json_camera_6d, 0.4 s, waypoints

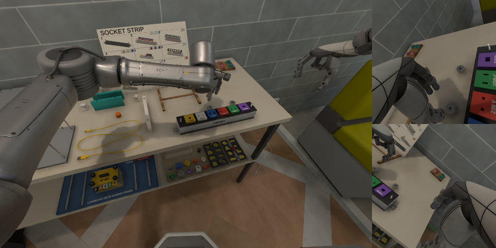R 432 -156 553, 0 66 75, -37 -70 61, 67, tips 12 9 134, 26 92 135, 7 93 136, -11 44 71. L 114 -129 680, 0 66 75, -48 66 -58, 37, tips 14 -24 134, 25 -77 135, 6 -78 135, -11 -43 71. Base. Camera 1368, 0 -66 -75
{"right": {"position": [0.432, -0.156, 0.553], "rotation": [-0.927, 0.282, -0.247, -0.375, -0.696, 0.613], "gripper": 0.067, "thumb": [0.012, 0.009, 0.134], "index": [0.026, 0.092, 0.135], "middle": [0.007, 0.093, 0.136], "ring": [-0.011, 0.044, 0.071]}, "left": {"position": [0.114, -0.129, 0.680], "rotation": [0.877, 0.362, -0.315, -0.480, 0.657, -0.582], "gripper": 0.037, "thumb": [0.014, -0.024, 0.134], "index": [0.025, -0.077, 0.135], "middle": [0.006, -0.078, 0.135], "ring": [-0.011, -0.043, 0.071]}, "base": [0.000, 0.000, 0.000]}

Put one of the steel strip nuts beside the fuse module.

{"right": {"position": [0.428, -0.157, 0.552], "rotation": [-0.927, 0.282, -0.246, -0.375, -0.695, 0.613], "gripper": 0.067, "thumb": [0.012, 0.009, 0.134], "index": [0.025, 0.093, 0.135], "middle": [0.007, 0.092, 0.136], "ring": [-0.011, 0.044, 0.071]}, "left": {"position": [0.113, -0.081, 0.736], "rotation": [0.873, 0.365, -0.322, -0.487, 0.656, -0.577], "gripper": 0.038, "thumb": [0.014, -0.024, 0.134], "index": [0.025, -0.077, 0.135], "middle": [0.006, -0.078, 0.135], "ring": [-0.011, -0.043, 0.071]}, "base": [0.000, 0.000, 0.000]}
